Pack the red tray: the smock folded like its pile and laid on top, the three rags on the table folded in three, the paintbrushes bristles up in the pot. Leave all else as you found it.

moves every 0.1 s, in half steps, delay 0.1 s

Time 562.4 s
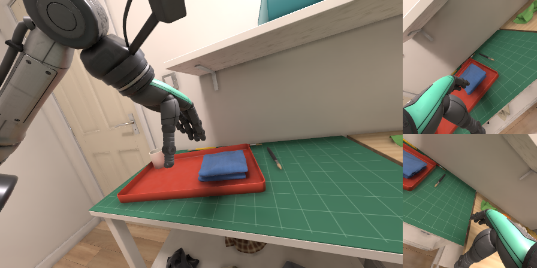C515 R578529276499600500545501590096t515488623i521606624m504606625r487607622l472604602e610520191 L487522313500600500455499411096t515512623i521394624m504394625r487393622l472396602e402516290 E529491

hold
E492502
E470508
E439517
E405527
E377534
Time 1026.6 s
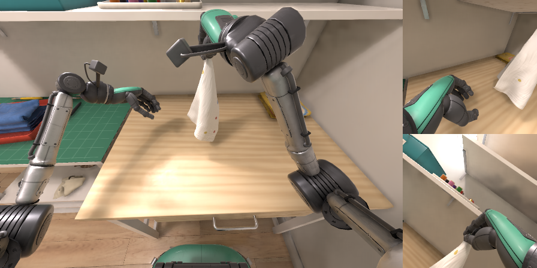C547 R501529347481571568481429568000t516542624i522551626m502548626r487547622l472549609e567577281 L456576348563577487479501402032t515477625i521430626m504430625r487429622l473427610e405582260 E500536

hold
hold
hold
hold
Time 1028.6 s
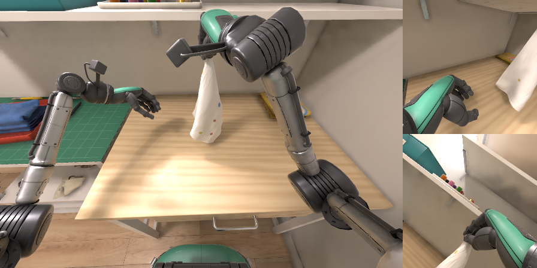C547 R501529347481571568481429568000t516542624i522551626m502548626r487547622l472549609e567577281 L456576348563577487479501402032t515477625i521430626m504430625r487429622l473427610e405582260 E500536

hold
hold
hold
hold
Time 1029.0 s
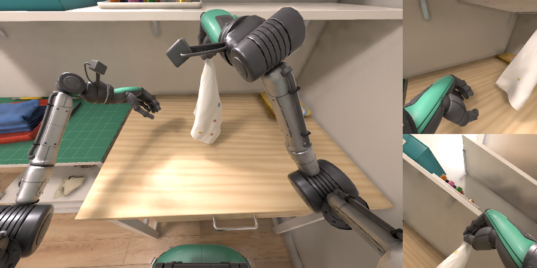C547 R501529347481571568481429568000t516542624i522551626m502548626r487547622l472549609e567577281 L456576348563577487479501402032t515477625i521430626m504430625r487429622l473427610e405582260 E500536

hold
hold
hold
hold
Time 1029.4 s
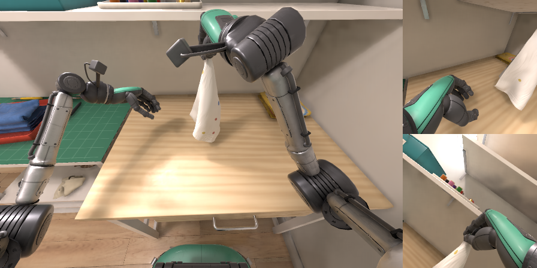C547 R501529347481571568481429568000t516542624i522551626m502548626r487547622l472549609e567577281 L456576348563577487479501402032t515477625i521430626m504430625r487429622l473427610e405582260 E500536

hold
hold
hold
hold
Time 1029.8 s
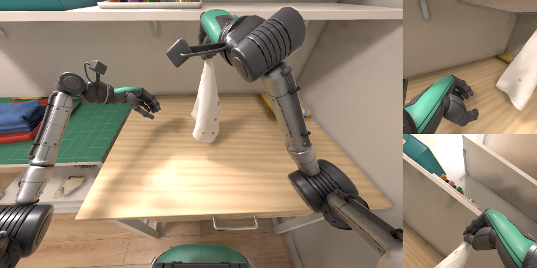C547 R501529347481571568481429568000t516542624i522551626m502548626r487547622l472549609e567577281 L456576348563577487479501402032t515477625i521430626m504430625r487429622l473427610e405582260 E500536

hold
hold
hold
hold
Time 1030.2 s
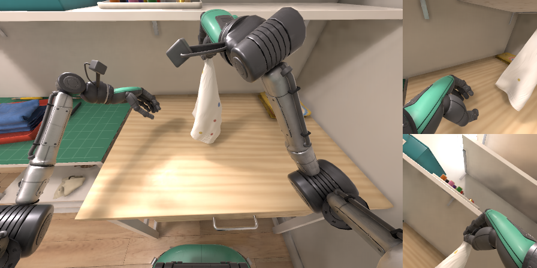C547 R501529347481571568481429568000t516542624i522551626m502548626r487547622l472549609e567577281 L456576348563577487479501402032t515477625i521430626m504430625r487429622l473427610e405582260 E500536

hold
hold
hold
hold
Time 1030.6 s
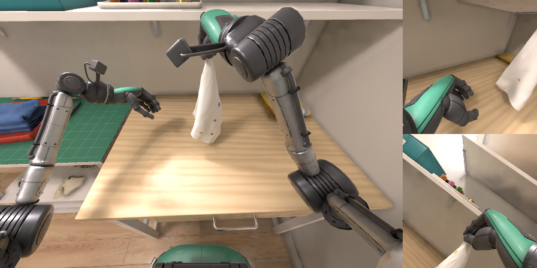C547 R501529347481571568481429568000t516542624i522551626m502548626r487547622l472549609e567577281 L456576348563577487479501402032t515477625i521430626m504430625r487429622l473427610e405582260 E500536

hold
hold
hold
hold
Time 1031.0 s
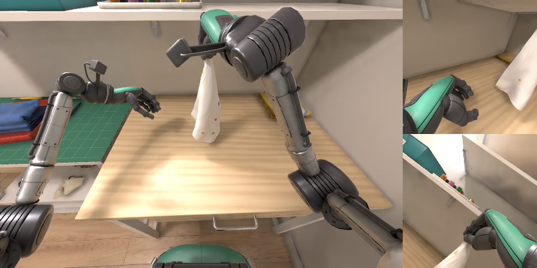C547 R501529347481571568481429568000t516542624i522551626m502548626r487547622l472549609e567577281 L456576348563577487479501402032t515477625i521430626m504430625r487429622l473427610e405582260 E500536

hold
hold
L520502507498506496500
L541504514496514492500
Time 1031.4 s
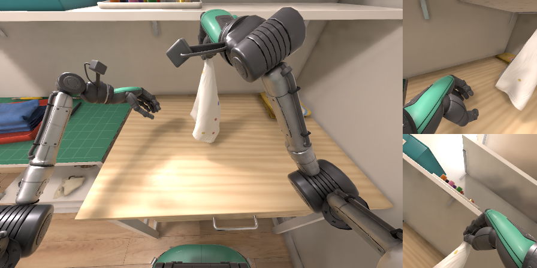C547 R501529347481571568481429568000t516542624i522551626m502548626r487547622l472549609e567577281 L456576348563577487479501402032t515477625i521430626m504430625r487429622l473427610e405582260 E500536

L551506517495518490500
L549508518495518490500
L549508518496518492500
R500498498 L549506518498516492500m500499500r500499500l500499500
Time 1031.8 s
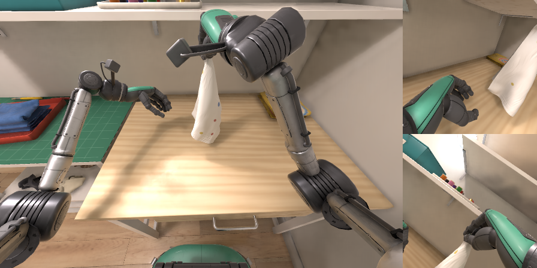C547 R501529347482571568481429568000t516542624i522551626m502548626r487547622l472549609e567577281 L467578352566571474465499407032t515477625i521430626m504430625r487429622l473427610e413581268 E500536

L549506518498516492500
L549508516495516490500
L549506512495516490500
L548508506498514492500
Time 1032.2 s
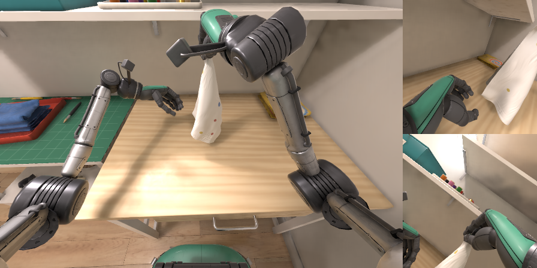C547 R501528347482571568481429568000t516542624i522551626m502548626r487547622l472549609e567577281 L476579355567566466455499411033t515477625i521430626m504429625r487428622l472427610e418579273 E500536

L546508496500508496500
L543510484
L541512476500500500500
L539512474
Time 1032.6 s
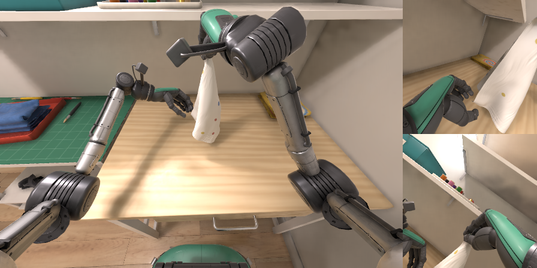C547 R501528347481571568481429568000t516542624i522551626m502548626r487547622l472549609e567577281 L486581354566564462450500413033t515477625i521430626m504429625r487428622l472427610e424579276 E500536

L525506485
hold
hold
hold
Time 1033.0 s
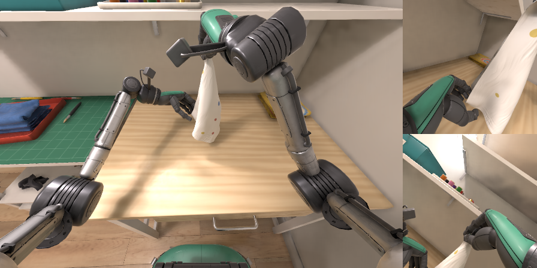C547 R501528347481571568481429568000t516542624i522551626m502548626r487547622l472549609e567577281 L490582352566564462450500413033t515477625i521430626m504429625r487428622l472427610e425582274 E500536

hold
hold
hold
hold
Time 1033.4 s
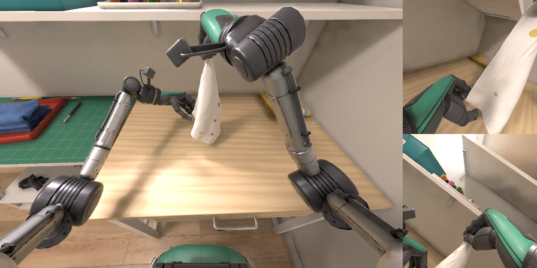C547 R501528347481571568481429568000t516542624i522551626m502548626r487547622l472549609e567577281 L490582352566564462450500413033t515477625i521430626m504429625r487428622l472427610e425582274 E500536

hold
hold
hold
hold
hold
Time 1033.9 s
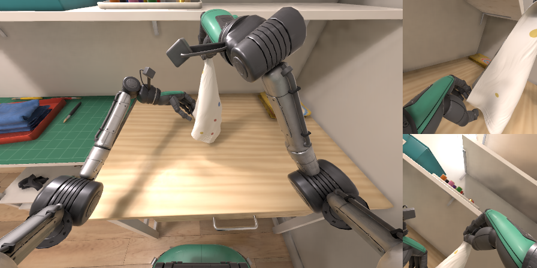C547 R501528347481571568481429568000t516542624i522551626m502548626r487547622l472549609e567577281 L490582352566564462450500413033t515477625i521430626m504429625r487428622l472427610e425582274 E500536

hold
hold
hold
hold
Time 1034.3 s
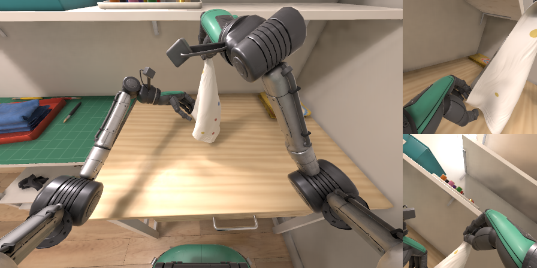C547 R501528347481571568481429568000t516542624i522551626m502548626r487547622l472549609e567577281 L490582352566564462450500413033t515477625i521430626m504429625r487428622l472427610e425582274 E500536

Lt500499500i500502500m500501500r500502500
Lt500494500i500506500m500505500r500506500l500504500
Li500506500
Lt500495500i500506500m500505500r500506500l500504500
Lt500495500i500507500m500505500r500506500l500505500
Lt500496500i500506500m500505500r500506500l500505500
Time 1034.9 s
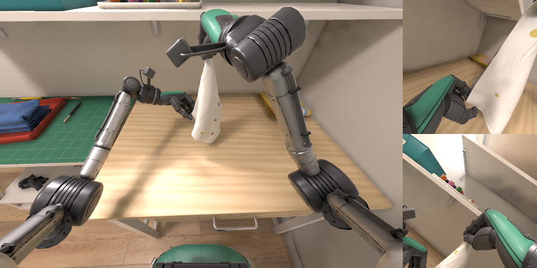C547 R501528347481571568481429568000t516542624i522551626m502548626r487547622l472549609e567577281 L490582352566564462450500413022t515471625i521436626m504434626r487435622l472430610e425582274 E500536

Lt500495500i500507500m500506500r500506500l500506500
Lt500495500i500507500m500506500r500506499l500506500
Lt500495500i500507500m500506500r500506499l500506500
Lt500495500i500507499m500506500r500506500l500506500
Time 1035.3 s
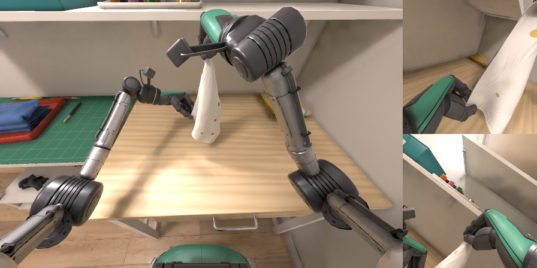C547 R501528347481571568481429568000t516542624i522551626m502548626r487547622l472549609e567577281 L490582352566564462450500413008t515466625i521444626m504441626r487442622l472437610e425582274 E500536

Lt500495500i500507498m500506500r500505500l500506500
Lt500494499m500506499r500505500l500506500
Lt500492499m500507499r500505500l501506500
Lt500495499i500503499m500502499l501506499
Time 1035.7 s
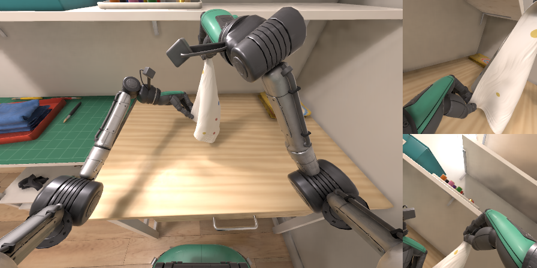C547 R501528347481571568481429568000t516542624i522551626m502548626r487547622l472549609e567577281 L490582352566564462450500413000t515463625i521449626m504447626r487449622l472445610e425582274 E500536

Lt501483494i499510496m501505497
Lt503471488i498517493m501508495
Lt504465483i497521491m501511495
hold
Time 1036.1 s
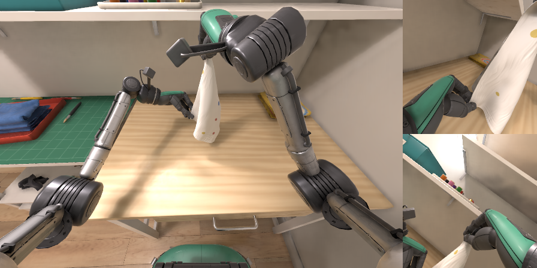C547 R501528347481571568481429568000t516542624i522551626m502548626r487547622l472549609e567577281 L490582352566564462450500413000t514461625i519448626m504448626r487453622l473451609e425582274 E500536

Lm501510495
hold
hold
hold
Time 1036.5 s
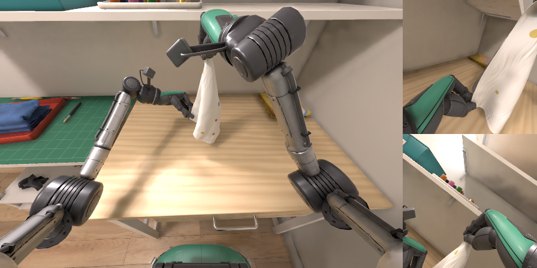C547 R501528347481571568481429568000t516542624i522551626m502548626r487547622l472549609e567577281 L490582352566564462450500413000t516461625i521449626m505449626r487453622l473451609e425582274 E500536

hold
hold
hold
hold
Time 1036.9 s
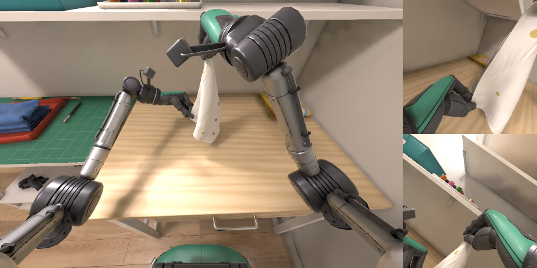C547 R501528347481571568481429568000t516542624i522551626m502548626r487547622l472549609e567577281 L490582352566564462450500413000t516461625i521449626m505449626r487453622l473451609e425582274 E500536

hold
hold
hold
hold
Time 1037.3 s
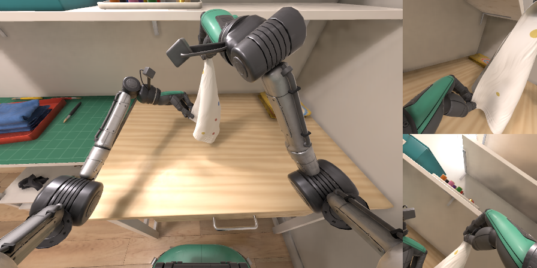C547 R501528347481571568481429568000t516542624i522551626m502548626r487547622l472549609e567577281 L490582352566564462450500413000t516461625i521449626m505449626r487453622l473451609e425582274 E500536

hold
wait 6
R504498498500502498500 L484486495510494507500
R508496496500502496500 L469472490521486515500
R510496494 L461464486527484517500
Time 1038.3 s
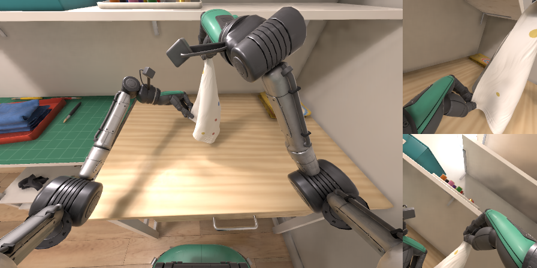C547 R501528347482571568481429568000t516542624i522551626m502548626r487547622l472549609e567577281 L489581351566567464451501413000t516461625i521449626m505449626r487453622l473451609e424582273 E500536

R512496491500500496500 L463464486527484517500
R514498493498502494500 L463464488525484517500
R512500495 L465462488525484515500
R510502496500500496500 L465462486525484515500
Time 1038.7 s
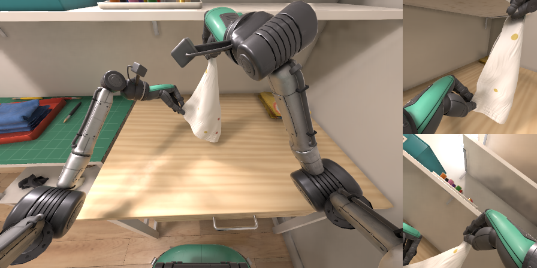C547 R504528346486572568479431569000t516542624i522551626m502548626r487547622l472549609e569576281 L480573349558581488463514408000t516461625i521449626m505449626r487453622l473451609e414583267 E500536

R510504495500500496500 L465460486525486517500
R512504495500502496500 L465460486525486517500
R512506495498502496500 L467458488523484515500
R510508495498500496500e516498495 L467458488523484515500
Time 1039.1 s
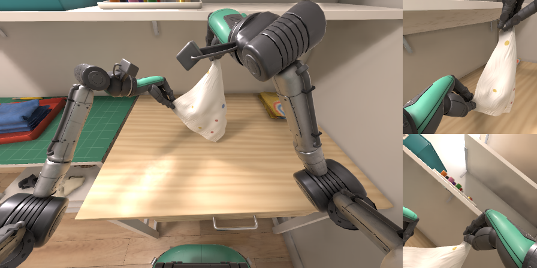C547 R506529345487572568478431569000t516542624i522551626m502548626r487547622l472549609e570576281 L474566347548587507469524408000t515460625i522449626m505451625r487453622l473451609e409582264 E500536

R508508496500500496500 L469458488525486517500
R506510496500500496500 L471458485525486517500
R504510496500502494500 L473456485525484515500
R504510496 L473456487523484515500
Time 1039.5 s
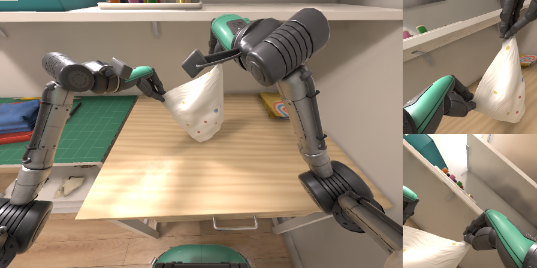C547 R509531344490573568476432570000t516542624i522551626m502548626r487547622l472549609e573576280 L466557344534589530477538411000t515460625i522448626m505451625r487453622l473451609e402580261 E500536

R502510496498500496500 L475456487523484517500
R502512496498500496500 L477456487525484517500
R500510496500502496500 L479458487525484517500
R498510496500502496500 L479458487525484517500
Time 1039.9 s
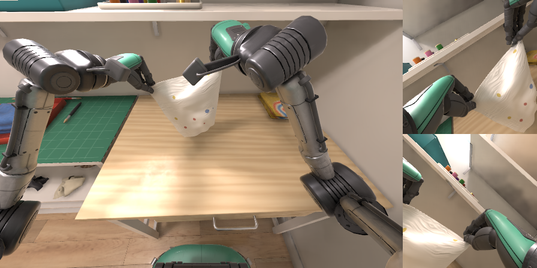C547 R509533343492574567474433570000t516542624i522551626m502548626r487547622l472549609e574577279 L461548342520587546481549415000t515460625i522448626m505452625r487453622l473451609e400577260 E500536

R496508496498500494500 L481458487525484517500
R496508496498500494500 L481458487527484517500
R496508496500502496500 L483462489525486515500
L488476493514490509500
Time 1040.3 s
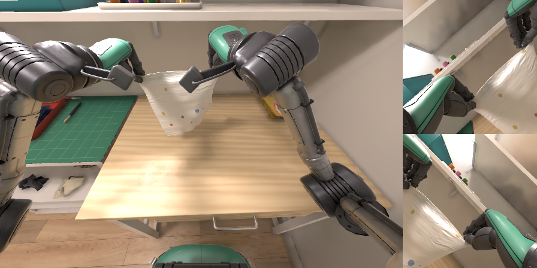C547 R508536342496574567472435571000t517543624i522552626m502548626r487547622l472549609e574577279 L456538340501577564483563424000t515459625i522448626m505452624r487453622l473451609e397574260 E500536

hold
hold
hold
hold
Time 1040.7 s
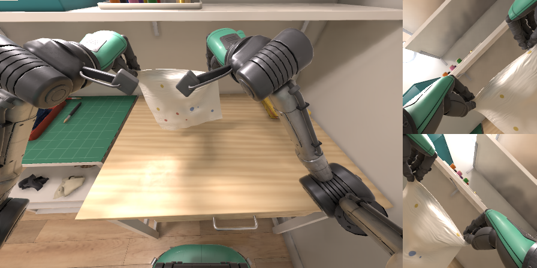C547 R508536342496574567472435571000t517544624i523552626m502548626r487547622l472549609e574577279 L455536339497574567483566426000t515459625i522448626m505452624r487453622l473451609e397574261 E500536

hold
hold
hold
hold
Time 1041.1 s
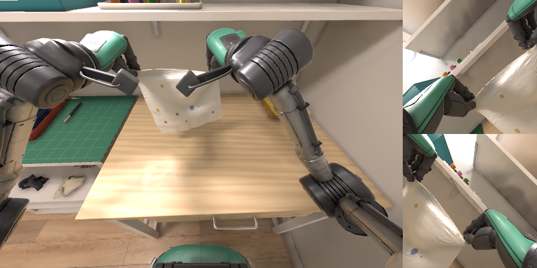C547 R508536342496574567472435571000t517544624i523552626m502548626r487547622l472549609e574577279 L455536339497574567483566426000t515459625i522448626m505452624r487453622l473451609e397574261 E500536

hold
hold
hold
hold
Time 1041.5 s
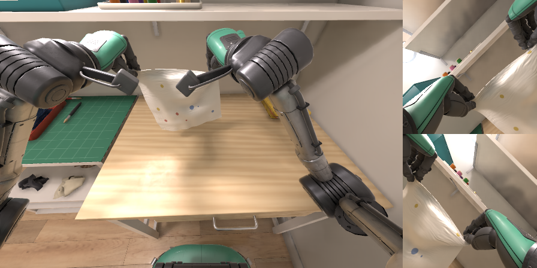C547 R508536342496574567472435571000t517544624i523552626m502548626r487547622l472549609e574577279 L455536339497574567483566426000t515459625i522448626m505452624r487453622l473451609e397574261 E500536

hold
hold
hold
hold
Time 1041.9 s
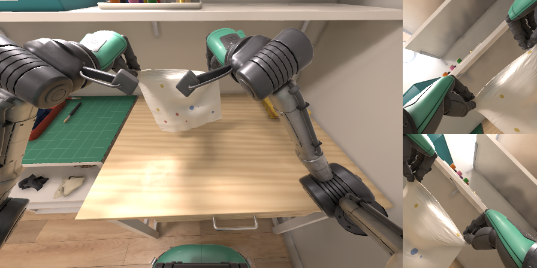C547 R508536342496574567472435571000t517544624i523552626m502548626r487547622l472549609e574577279 L455536339497574567483566426000t515459625i522448626m505452624r487453622l473451609e397574261 E500536

hold
hold
hold
hold
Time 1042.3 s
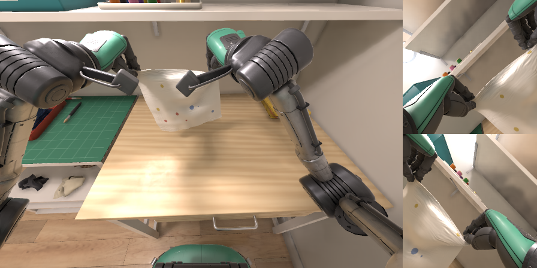C547 R508536342496574567472435571000t517544624i523552626m502548626r487547622l472549609e574577279 L455536339497574567483566426000t515459625i522448626m505452624r487453622l473451609e397574261 E500536

hold
hold
hold
hold
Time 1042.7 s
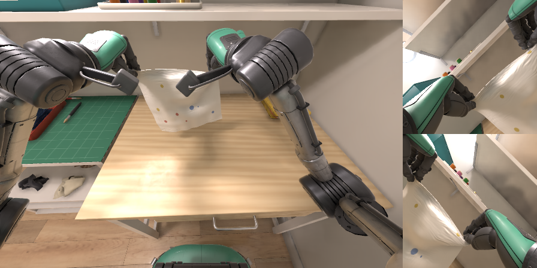C547 R508536342496574567472435571000t517544624i523552626m502548626r487547622l472549609e574577279 L455536339497574567483566426000t515459625i522448626m505452624r487453622l473451609e397574261 E500536

hold
hold
hold
hold
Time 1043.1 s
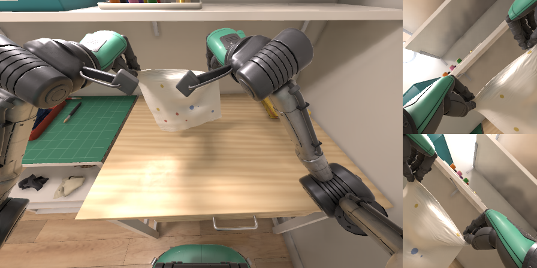C547 R508536342496574567472435571000t517544624i523552626m502548626r487547622l472549609e574577279 L455536339497574567483566426000t515459625i522448626m505452624r487453622l473451609e397574261 E500536

R506520504488496507500 L506494502502500502500
R510542505477492517500 L514490503506500502500
R510554507473490521500 L520490503506500500500
R508554508473490521500 L522492503506500500500
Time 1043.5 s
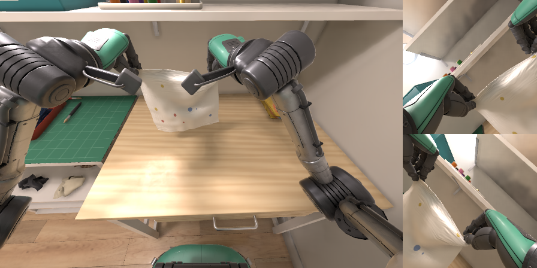C547 R508542343488580558474441576000t517544624i523552626m502548626r487547622l472549609e575581275 L457535340496572569483568428000t515459625i522448626m505452624r487453622l473451609e398574263 E500536

R504552508471490521500 L522490503
R502552508471490521500 L520490503
R498550506473490521500 L522490503
R494548506473488521500 L522488501
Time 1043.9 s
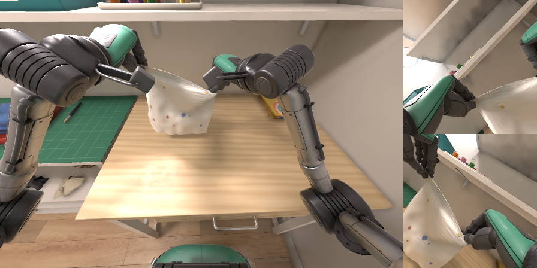C547 R508552343474587541475453585000t517544624i522552626m502548626r487547622l472549609e574585272 L461533341496571570483569430000t515459625i522448626m505452624r487453622l473451609e401574266 E500536

R490546506473488521500 L522488501
R488544509471490521500 L520488501
R484542509471490519500 L520488503
R480538507473490519500 L520488503
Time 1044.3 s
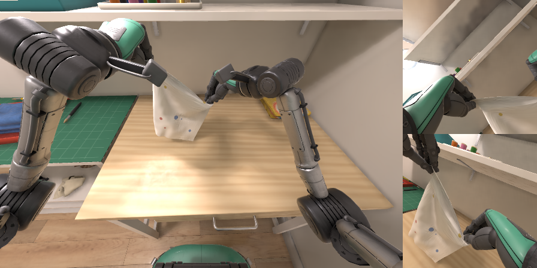C547 R505562344458589520474467591000t517544624i522552626m502547626r487547622l472549609e572588269 L466531341496571570483569430000t515459625i522448626m505452624r487453622l473451609e405572271 E500536

R476536507473490521500 L522488501
R474534507473490521500t502529485 L522486501502500500500
R470530508473490521500e492496508 L522488501
R466526508473490521500e505488514 L520486501
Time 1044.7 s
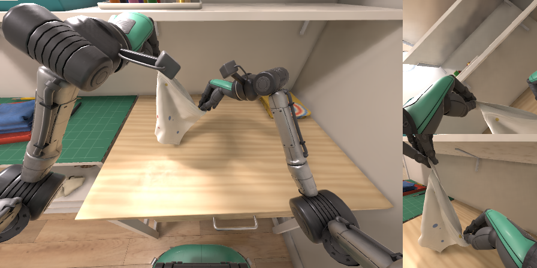C547 R500570344445584498471483594000t517544624i522552626m502547626r487547622l472549609e568589269 L470529342496571571483569430000t515459625i522448626m505452624r487453622l473451609e409571275 E500536

R466526508473490519500e507486516 L520486501
R468524506475490519500e505486514 L520488501
R480516503485494513500e502492508 L512492499
R492508500494498504500
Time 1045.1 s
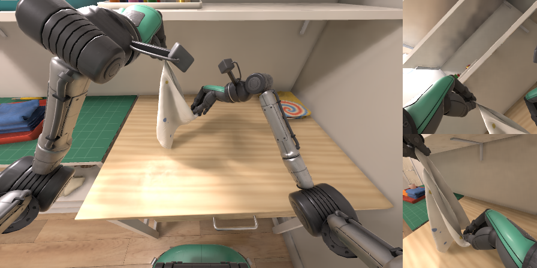C547 R492574344435573477465498594000t517544624i522552626m502547626r487547622l472549609e568587272 L475527343496571571483569430000t515459625i522448626m505452624r487453622l473451609e413569279 E500536

hold
hold
hold
Rt502528485i496480491m503492495
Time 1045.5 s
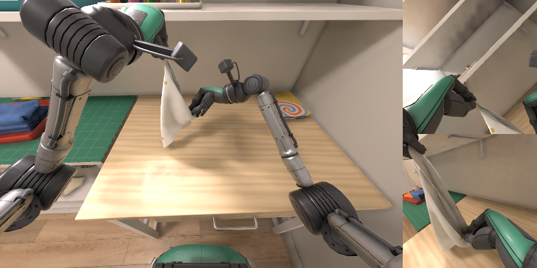C547 R491574345433570474464500593000t517544624i522552626m502547626r487547622l472549609e568586272 L475526343496570571483569430000t515459625i522448626m505452624r487453622l473451609e414569279 E500536

Rt500515492i498490495m502499497r500507501l499506501
Rt498493499i499508500m500515500r498520502l499517501
Rt497481501i499516500m500520501r499520500l500525500
Rt497475501i498517500m500522500r501513499l501518499
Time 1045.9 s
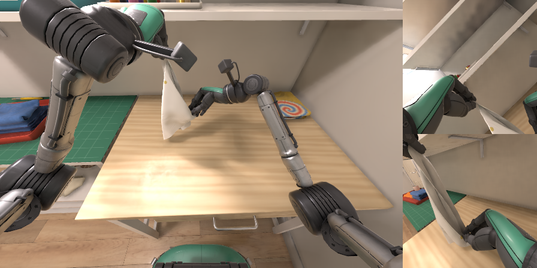C547 R491575344433570475464500593000t517544623i523554626m504553626r486555623l471556610e568586272 L475526343496570571483570430000t515459625i522448626m505452624r487453622l473451609e414569279 E500536

R500498500i499514499m501512499r502508498l501508499 L502500500
Rt500492500i499507499r501506499l501503499
Rt500499500
hold
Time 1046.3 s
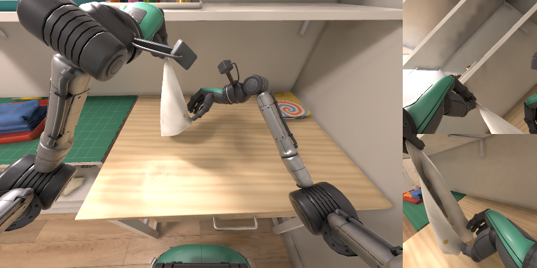C547 R491575345434571475464500593037t515520624i521572625m504572625r487572621l472574609e568586272 L475526343496570571483570430000t515459625i522448626m505452624r487453622l473451609e414569279 E500536

Ri500499500
hold
hold
hold
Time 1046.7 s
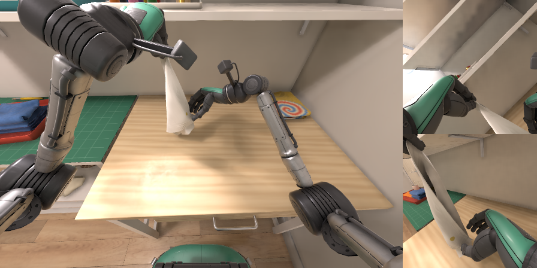C547 R491575345434571475464500593036t515521624i521572625m504572625r487573621l473575609e568586272 L475526343496570571483570430000t515459625i522448626m505452624r487453622l473451609e414569279 E500536

hold
R518506503
R534514506
R542518506
